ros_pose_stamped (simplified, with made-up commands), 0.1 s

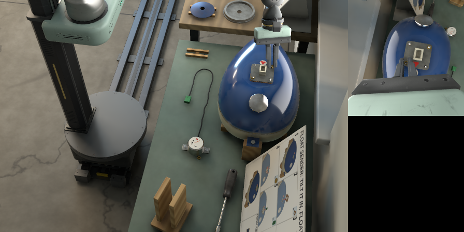R 748 -187 230, 13 -48 -87, -96 -27 0, 9. Camera 680 -1315 1399, -14 59 -80, 98 19 -4
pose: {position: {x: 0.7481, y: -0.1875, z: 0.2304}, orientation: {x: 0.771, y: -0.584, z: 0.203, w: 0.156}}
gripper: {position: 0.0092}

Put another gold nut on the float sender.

pose: {position: {x: 0.7484, y: -0.1873, z: 0.2294}, orientation: {x: 0.769, y: -0.586, z: 0.202, w: 0.156}}
gripper: {position: 0.0064}
